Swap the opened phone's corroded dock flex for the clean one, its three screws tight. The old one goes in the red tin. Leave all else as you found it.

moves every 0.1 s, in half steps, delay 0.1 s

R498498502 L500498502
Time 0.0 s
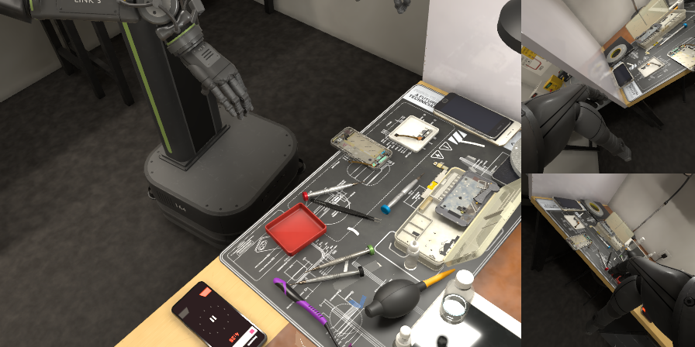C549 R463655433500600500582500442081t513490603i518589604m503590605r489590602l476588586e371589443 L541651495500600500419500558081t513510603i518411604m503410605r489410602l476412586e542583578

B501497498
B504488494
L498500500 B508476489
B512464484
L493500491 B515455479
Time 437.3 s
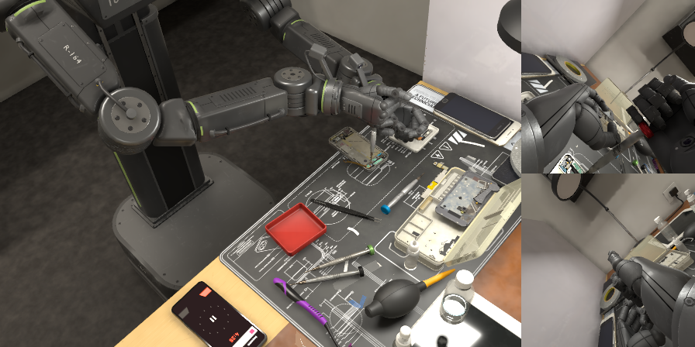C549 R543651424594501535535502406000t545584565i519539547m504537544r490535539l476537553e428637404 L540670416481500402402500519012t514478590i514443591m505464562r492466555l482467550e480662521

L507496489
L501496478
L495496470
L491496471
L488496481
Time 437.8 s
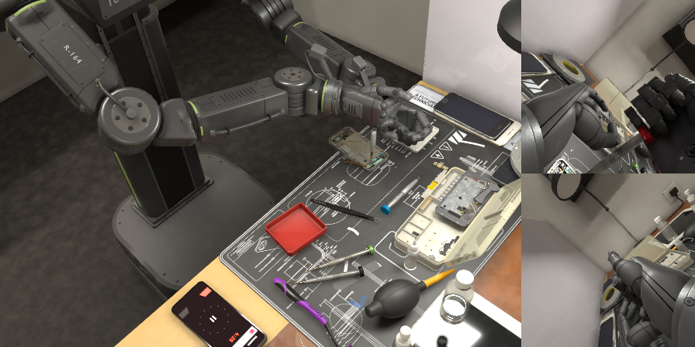C549 R543651424594501535535502406000t545584565i519539547m504537544r490535539l476537553e428637404 L540669411481500402402500519012t514478590i514443591m505464562r492466555l482467550e481662518

L489498491
L490500503
L495500509
L497500512
L499498512
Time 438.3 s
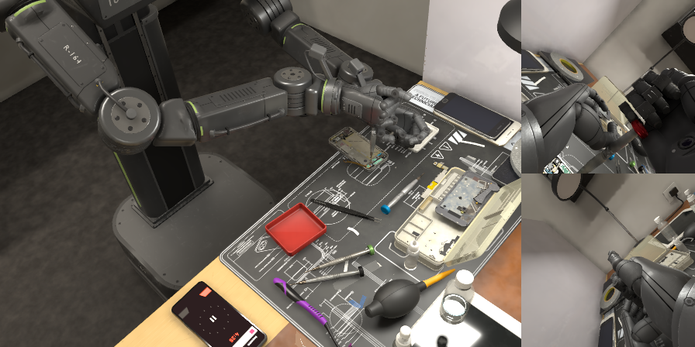C549 R543651424594501535535502406000t545584565i519539547m504537544r490535539l476537553e428637404 L539670411481500402402500519012t514478590i514443591m505464562r492466555l482467550e481662518

L500498514
L500498514
L500500514
L497500512
L497500512
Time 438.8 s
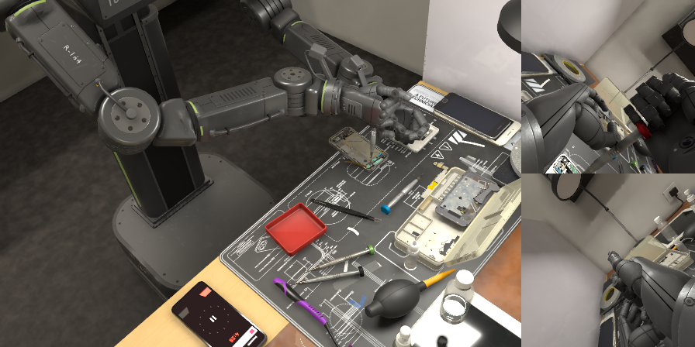C549 R543651424594501535534502406000t545584565i519539547m504537544r490535539l476537553e428637404 L540670414481500402402500519012t514478590i514443591m505464562r492466555l482467550e481662520

L499498512e503498510
L503498508e507498505
L508498501e510498497
L507498489e510498485
L503496477
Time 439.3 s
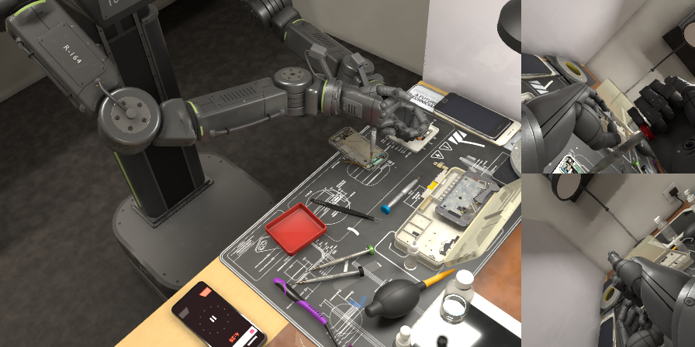C549 R543651424594501535535502406000t545584565i519539547m504537544r490535539l476537553e428637404 L541670415481500402402500519012t514478590i514443591m505464562r492466555l482467550e481662521

L499496472
L497496470
L496498478
hold
hold
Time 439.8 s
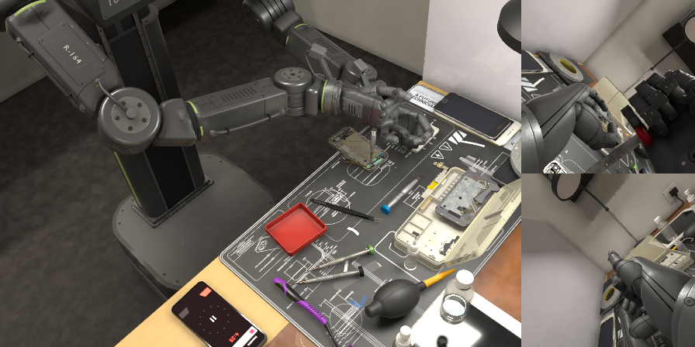C549 R543651424594501535535502406000t545584565i519539547m504537544r490535539l476537553e428637404 L541670410481500402402500519012t514478590i514443591m505464562r492466555l482467550e482661517

hold
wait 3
L490498503
L485498506
L485498508
L491498511
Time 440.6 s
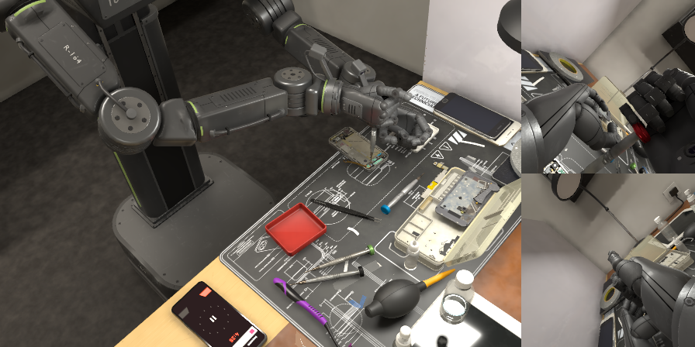C549 R543651424594501535535502406000t545584565i519539547m504537544r490535539l476537553e428637404 L540670410481500402402500519012t514478590i514443591m505464562r492466555l482467550e482661517

L497498512
L499498512
L499498512
L497500512
L498500514
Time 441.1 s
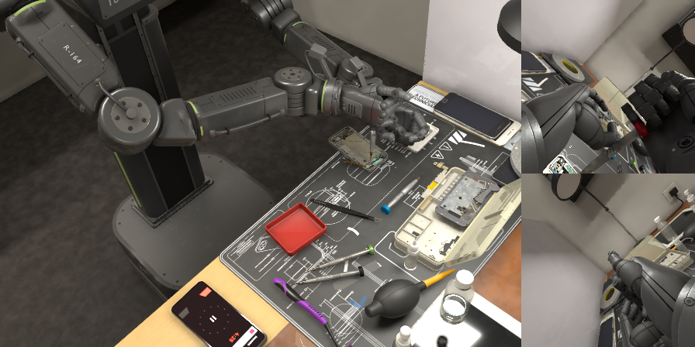C549 R543651424594501534534502406000t545584565i519539547m504537544r490535539l476537553e428637404 L539670413481500402402500519012t514478590i514443591m505464562r492466555l482467550e481662519

L498500514
L500500514
L499500512
L503498508
R498496502 L508498501t499502501
